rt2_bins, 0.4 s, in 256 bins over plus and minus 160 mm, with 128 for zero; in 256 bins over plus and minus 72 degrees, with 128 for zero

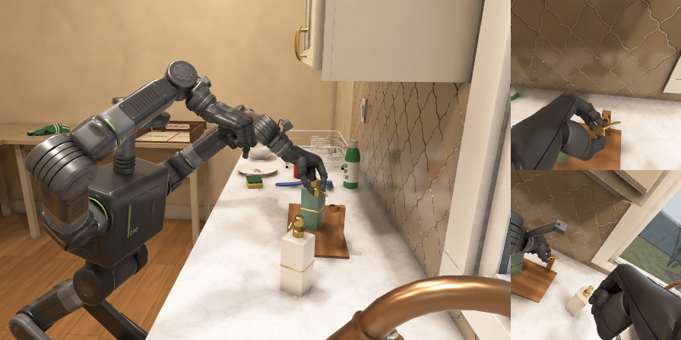R 487 -84 324, 17 14 -97, 98 10 19, 0, tips 21 44 81, 17 48 125, 6 43 74, -10 41 66, -22 39 60. L 626 115 188, 38 -35 -86, -71 -70 -3, 14, tips 15 -31 124, 24 -60 125, 6 -61 125, -10 -42 56, -22 -42 51. Base. Camera 812 -887 546, -33 90 -29, 94 35 0

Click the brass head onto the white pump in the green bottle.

0 161 203 106 133 122 133 255 128 128 128 128 128 128 128 128 128 128 128 128 128 128 128 118 169 154 130 130 86 255 128 128 128 128 128 128 128 128 128 128 128 128 128 128 128 128 128 128
